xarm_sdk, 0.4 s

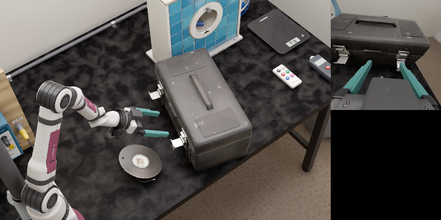R 455 81 909, 78 -21 -59, -26 -96 0, 80. Camera -39 -777 2301, 31 51 -80, 81 -58 -6
arm.set_servo_cartesian([455.0, 80.8, 909.0, -179.9, -54.2, -15.4])
arm.set_gripper_position(850)

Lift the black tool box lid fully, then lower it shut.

arm.set_servo_cartesian([481.9, 124.5, 911.6, -179.9, -57.9, -15.1])
